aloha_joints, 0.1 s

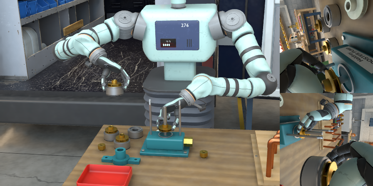R joints 52 61 -33 104 112 -67 -55, 533 -170 237, 63 14 -77, -21 98 0, 53, tips 13 7 104, 19 72 105, 4 72 105. L joints 40 32 -47 105 56 -50 -44, 500 0 86, 75 -16 -64, 20 98 0, 25, tips 14 -14 105, 13 -65 105, 5 -38 53. Torso joints 301. Base. Camera 1831 192 673, -93 -20 -32, -19 98 -4
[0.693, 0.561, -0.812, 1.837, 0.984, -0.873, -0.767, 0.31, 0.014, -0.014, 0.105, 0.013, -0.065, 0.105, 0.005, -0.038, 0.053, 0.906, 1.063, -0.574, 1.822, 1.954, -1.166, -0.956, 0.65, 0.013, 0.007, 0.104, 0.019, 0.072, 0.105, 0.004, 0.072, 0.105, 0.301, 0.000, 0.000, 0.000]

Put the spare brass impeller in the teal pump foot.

[0.677, 0.554, -0.823, 1.813, 0.967, -0.840, -0.793, 0.12, 0.015, -0.034, 0.100, 0.015, -0.046, 0.102, 0.005, -0.037, 0.053, 0.907, 1.064, -0.574, 1.823, 1.955, -1.166, -0.955, 0.47, 0.014, 0.027, 0.102, 0.017, 0.059, 0.104, 0.004, 0.066, 0.104, 0.301, 0.000, 0.000, 0.000]
